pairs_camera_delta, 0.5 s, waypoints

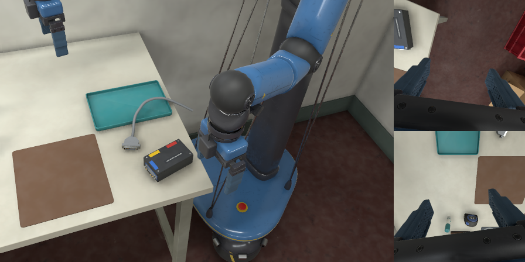R -357 -230 1011, -8 67 74, 53 66 -54, 94. L 43 82 856, -8 67 74, 53 66 -54, 94. Camera 915, 8 -67 -74

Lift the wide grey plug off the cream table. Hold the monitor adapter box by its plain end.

R: position x=+19 y=+23 z=+13 rotation rx=-0.2 ry=-4.9 rz=-4.4 | L: position x=-9 y=-7 z=+27 rotation rx=-1.3 ry=-1.8 rz=+0.8
